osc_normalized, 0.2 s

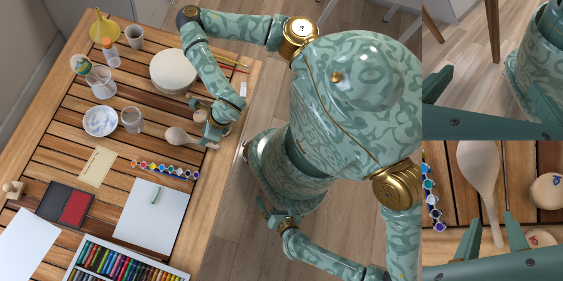R 471 -159 797, 29 -6 -96, -61 -78 -14, 33. L 311 112 599, -21 -80 -56, -87 42 -27, 110. Camera 683 150 1767, -22 -28 -94, -89 46 7

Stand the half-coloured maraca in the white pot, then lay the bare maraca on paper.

[0.067, -0.031, -0.113, -0.004, 0.003, 0.001, 0.46, 0.000, 0.000, 0.000, 0.000, 0.000, 0.000, -1.00]
